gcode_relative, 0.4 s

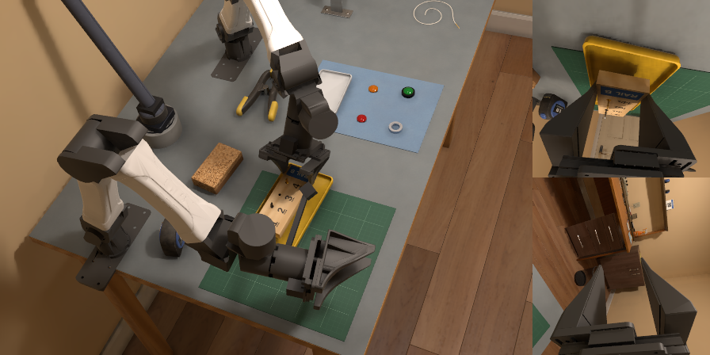R 584 -233 166, 97 18 -13, 14 -6 99, 52. L 372 -38 42, -6 -48 -87, 100 -8 -2, 59. Camera 755 -713 1071, -34 50 -80, 90 41 -13

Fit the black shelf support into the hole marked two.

T2 G91 G1 X-0.1 Y-2.0 Z-1.0 A-0.2 B-0.3 C-0.2 S49.5
